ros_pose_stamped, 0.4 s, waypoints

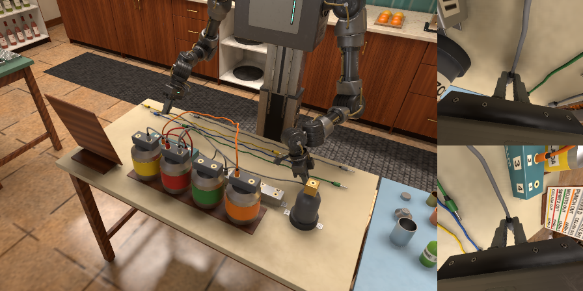R 402 -381 122, 55 -15 -82, 83 2 56, 14. L 437 328 35, 2 44 -90, -99 -12 -8, 14. Base. Camera 1361 451 935, -67 -38 -63, -50 87 0
right_pose: {position: {x: 0.4018, y: -0.3811, z: 0.1224}, orientation: {x: 0.682, y: 0.667, z: 0.152, w: 0.259}}
right_gripper: {position: 0.0144}
left_pose: {position: {x: 0.4367, y: 0.3283, z: 0.0349}, orientation: {x: -0.734, y: 0.641, z: 0.140, w: 0.175}}
left_gripper: {position: 0.0145}
base: {forward: 0.0000, left: 0.0000, turn_left: 0.000}

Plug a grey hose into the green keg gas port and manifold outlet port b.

right_pose: {position: {x: 0.4540, y: -0.3021, z: 0.2418}, orientation: {x: 0.658, y: 0.611, z: 0.382, w: 0.218}}
right_gripper: {position: 0.0001}
left_pose: {position: {x: 0.4631, y: 0.2829, z: 0.0682}, orientation: {x: -0.812, y: 0.559, z: -0.077, w: 0.152}}
left_gripper: {position: 0.0000}
base: {forward: 0.0001, left: 0.0000, turn_left: 0.000}
